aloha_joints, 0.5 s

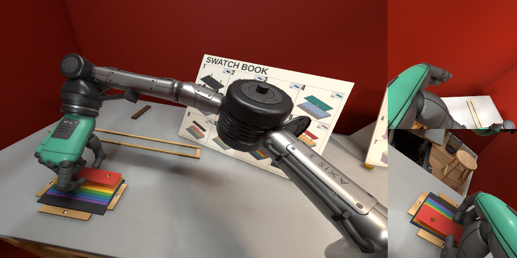R joints 122 0 -96 61 138 -95 -92, 490 99 23, -2 -4 -100, -90 43 0, 15, tips 17 26 107, 17 66 108, 6 45 63, -10 42 56, -22 41 51. L joints 123 127 -8 129 125 -94 110, 238 329 386, 80 -49 -36, -48 -87 10, 96, tips 15 12 123, 21 -106 124, 4 -106 125, -13 -107 122, -28 -104 102. Torso joints 76. Base. Head -20 14. Camera 257 -32 306, 75 -33 -57, -32 -94 13
[2.144, 2.216, -0.135, 2.246, 2.178, -1.642, 1.924, 1.00, 0.015, 0.012, 0.123, 0.021, -0.106, 0.124, 0.004, -0.106, 0.125, -0.013, -0.107, 0.122, -0.028, -0.104, 0.102, 2.130, 0.003, -1.673, 1.056, 2.414, -1.656, -1.611, 0.15, 0.017, 0.026, 0.107, 0.017, 0.066, 0.108, 0.006, 0.045, 0.063, -0.010, 0.042, 0.056, -0.022, 0.041, 0.051, 0.076, 0.000, 0.000, 0.000, -0.350, 0.250]

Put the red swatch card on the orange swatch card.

[2.143, 2.216, -0.135, 2.246, 2.178, -1.642, 1.924, 1.00, 0.015, 0.012, 0.123, 0.021, -0.106, 0.124, 0.004, -0.106, 0.125, -0.013, -0.107, 0.122, -0.028, -0.104, 0.102, 2.121, 0.012, -1.675, 1.072, 2.407, -1.645, -1.610, 0.00, 0.017, 0.033, 0.105, 0.018, 0.060, 0.105, 0.006, 0.045, 0.063, -0.011, 0.042, 0.056, -0.021, 0.041, 0.051, 0.076, 0.000, 0.000, 0.000, -0.348, 0.250]
